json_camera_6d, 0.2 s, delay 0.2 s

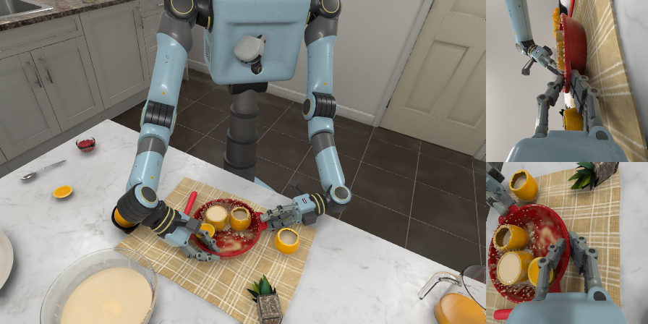R -73 229 735, 67 61 43, -35 76 -54, 6. L 57 163 814, -95 25 -19, 6 74 67, 10. Camera 1454, 7 -76 -65
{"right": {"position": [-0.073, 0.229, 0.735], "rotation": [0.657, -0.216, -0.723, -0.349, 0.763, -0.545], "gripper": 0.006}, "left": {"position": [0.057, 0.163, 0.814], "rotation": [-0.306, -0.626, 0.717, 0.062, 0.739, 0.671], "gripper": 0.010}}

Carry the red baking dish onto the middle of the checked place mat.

{"right": {"position": [-0.073, 0.228, 0.734], "rotation": [0.645, -0.207, -0.736, -0.361, 0.766, -0.532], "gripper": 0.000}, "left": {"position": [0.057, 0.163, 0.814], "rotation": [-0.307, -0.633, 0.711, 0.065, 0.731, 0.679], "gripper": 0.000}}
